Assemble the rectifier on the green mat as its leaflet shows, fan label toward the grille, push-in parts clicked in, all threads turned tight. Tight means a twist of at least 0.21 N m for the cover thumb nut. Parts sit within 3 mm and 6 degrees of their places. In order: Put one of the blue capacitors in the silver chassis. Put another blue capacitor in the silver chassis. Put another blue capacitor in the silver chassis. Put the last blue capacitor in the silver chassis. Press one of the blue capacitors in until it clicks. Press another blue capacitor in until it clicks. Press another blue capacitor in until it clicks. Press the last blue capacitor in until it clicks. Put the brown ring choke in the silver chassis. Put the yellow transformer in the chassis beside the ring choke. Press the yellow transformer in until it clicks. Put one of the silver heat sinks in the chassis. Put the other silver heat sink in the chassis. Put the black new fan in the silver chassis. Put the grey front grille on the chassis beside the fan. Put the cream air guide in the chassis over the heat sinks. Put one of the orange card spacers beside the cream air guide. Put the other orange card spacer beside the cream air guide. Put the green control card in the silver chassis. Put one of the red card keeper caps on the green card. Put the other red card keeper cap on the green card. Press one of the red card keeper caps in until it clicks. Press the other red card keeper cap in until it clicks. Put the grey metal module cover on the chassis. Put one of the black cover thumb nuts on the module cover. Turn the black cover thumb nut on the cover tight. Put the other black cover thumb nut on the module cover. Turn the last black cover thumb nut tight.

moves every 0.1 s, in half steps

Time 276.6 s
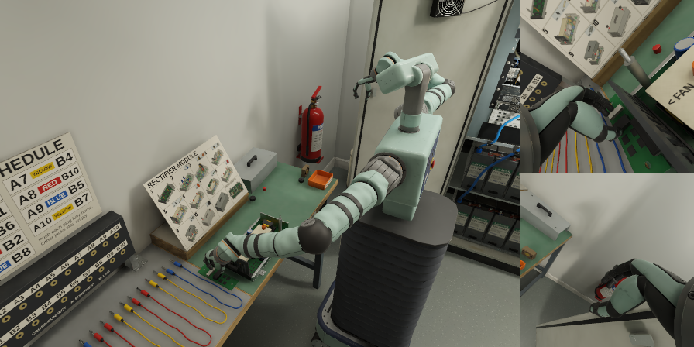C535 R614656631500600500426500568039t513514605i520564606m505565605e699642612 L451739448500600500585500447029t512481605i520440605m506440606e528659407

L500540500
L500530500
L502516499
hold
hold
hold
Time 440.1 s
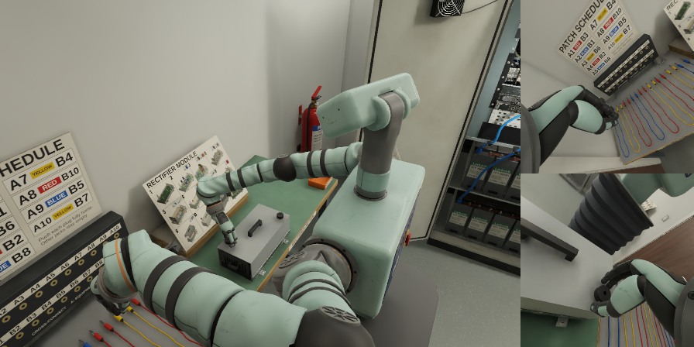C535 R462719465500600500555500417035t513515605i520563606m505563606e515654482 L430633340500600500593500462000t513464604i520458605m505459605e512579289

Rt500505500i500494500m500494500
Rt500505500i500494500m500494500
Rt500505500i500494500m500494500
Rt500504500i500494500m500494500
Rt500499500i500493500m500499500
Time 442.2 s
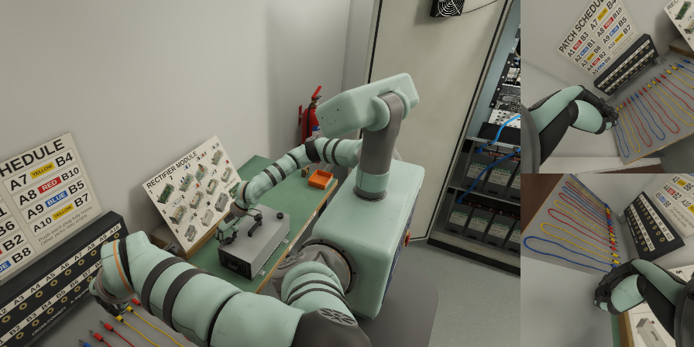C535 R462719464501600501405501468018t513524604i520554605m504556606e543653510 L430633340500600500593500462000t513464604i520458605m505459605e512579289

R505498503499602502500
R505498503501608502500
R505496503502608501500
R504498501502608501500
R504498501501608502500
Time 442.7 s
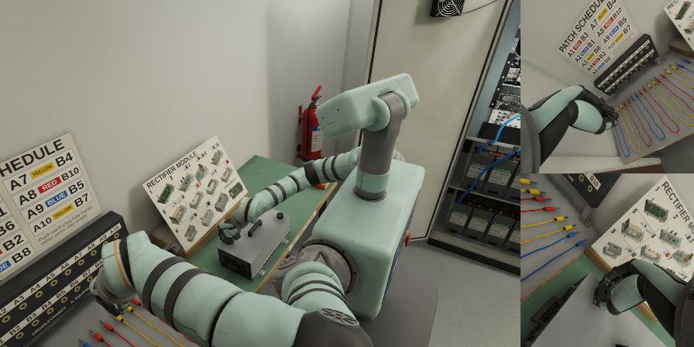C535 R461719464500600500422500563018t514524604i520554605m504555605e540671498 L430633340500600500593500462000t513464604i520458605m505459605e512579289

R505496503501608502500
R507496502502606499500t500524490
R506496500502592499500
R504496501502572499500
R506496500502544499500
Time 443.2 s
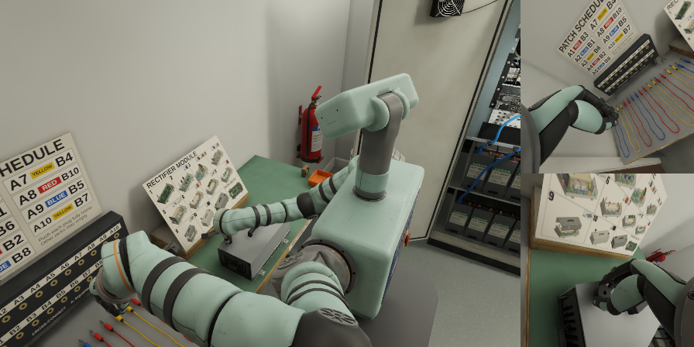C535 R461719464500600500493501600018t514524604i520553605m504555605e533685469 L430633340500600500593500462000t513464604i520458605m505459605e512579290

R508496500502518499500
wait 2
Rt499522492i498488495m501487494
Rt499509497i499495498m501494498
Rt500499500i500501500m499500500
Rm499501500
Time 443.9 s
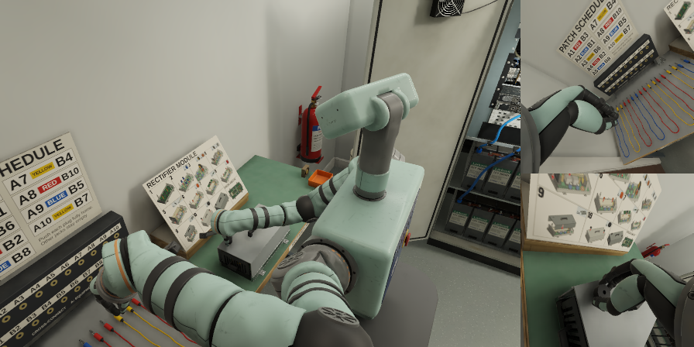C535 R461719464500600500497500600020t515522604i521555605m505556606e532685465 L430633340500600500593500462000t513464604i520458605m505459605e512579289

Rt499499500i500501500m499502500
Rt499498500i499502500m500502500
R504498499t499496500i499504500m500504500
Rt499494500i499508500m500506500
Rt499495500i499508499m501505499
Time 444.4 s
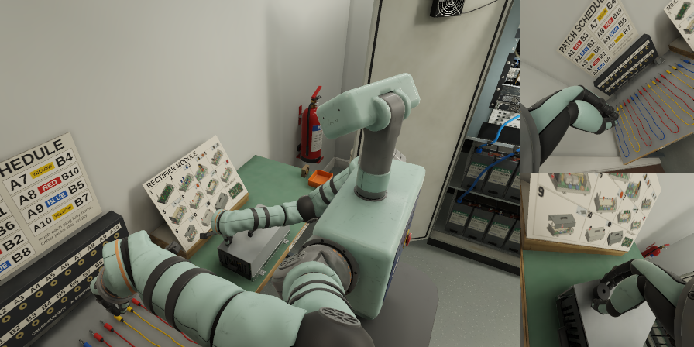C535 R462719464501600500497500600030t514518604i520560606m504561606e532685465 L430633340500600500593500462000t513464604i520458605m505459605e512579289

Rt499497500i500504499
R502498501500498500500t499499500i500499500m501501500
R502496501501478502500i500498500
R502496501501452502500
R504498501500426500500
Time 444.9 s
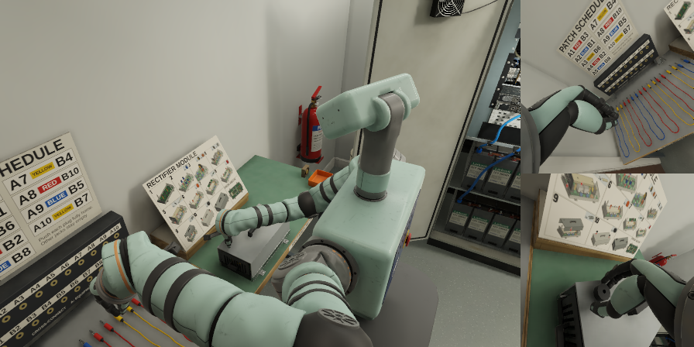C535 R461719464500600501479499598036t513515604i520563605m505563605e534684473 L430633340500600500593500462000t513464604i520458605m505459605e512579289

R504498501498404499500e526446619
R505498503498396499500
R503496503499394498500
R502496499498392499500e533432586
R504496499498392501500
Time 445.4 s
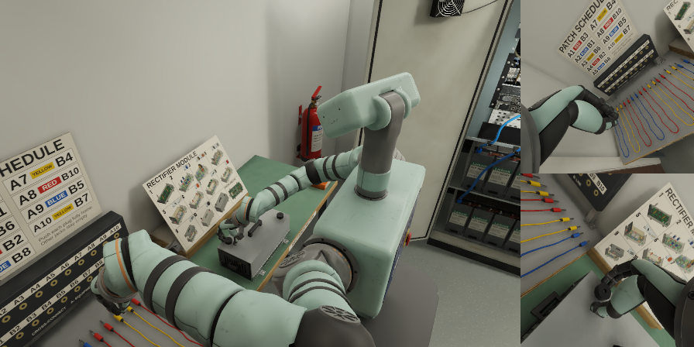C535 R462719464501600501408500539036t513515604i520563605m505563605e542668501 L430633340500600500593500462000t513464604i520458605m505459605e512579289

R504494501498392501500
R502496501498392499500
R501496502498398499500
R499494504498406501500e468432511
R497492505498410501500
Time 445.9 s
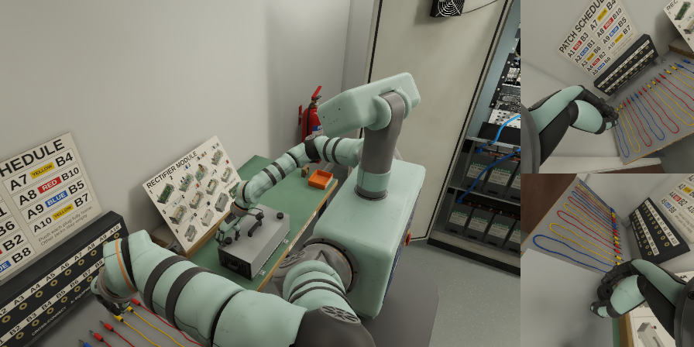C535 R463720464501600502416502446036t513515604i520563605m505563606e541650510 L430633340500600500593500462000t513464604i520458605m505459605e512579289

R497492503498406501500
R499492498498398501500
R501494498498394501500
R502496499498394499500
R502496499499394498500
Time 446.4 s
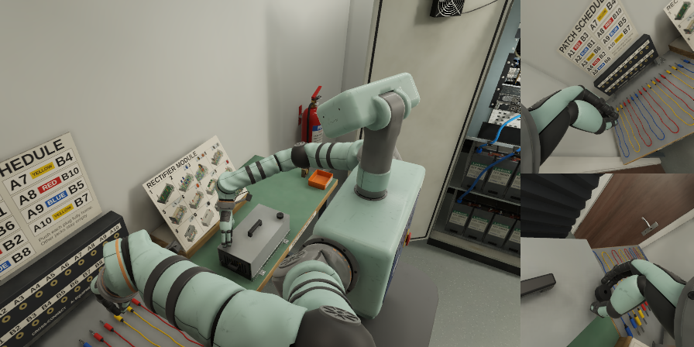C535 R462719465499600500496500400036t513515604i520563605m505563606e529654499 L430633340500600500593500462000t513464604i520458605m505459605e512579289

R501496498500400500500
R501498498502416499500
R502496499502440499500
R504496501504470499500
hold
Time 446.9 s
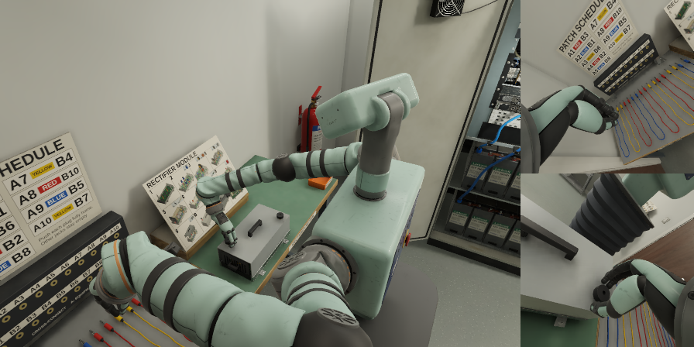C535 R462719464500600499558500418036t513515604i520563605m505563606e514653481 L430633340500600500593500462000t513464604i520458605m505459605e512579289

hold
R502498501501500502500
hold
R502496499500500500500
hold
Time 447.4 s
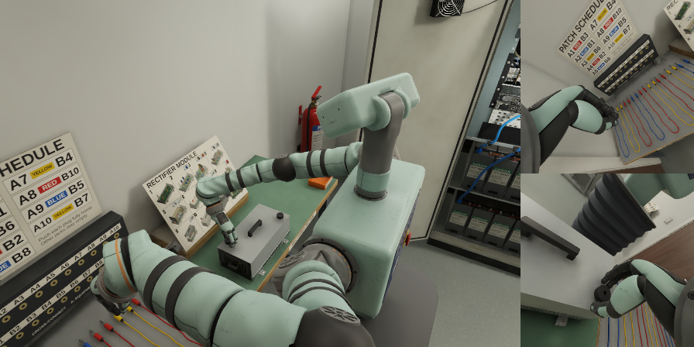C535 R462719464499600500558501419036t513515604i520563605m505563606e514653481 L430633340500600500593500462000t513464604i520458605m505459605e512579289

hold
R504498501t499504501i500497501m500495500
Ri500496501
Rt500505500i500496500m500494500
Rt500506500i500494500m500494500
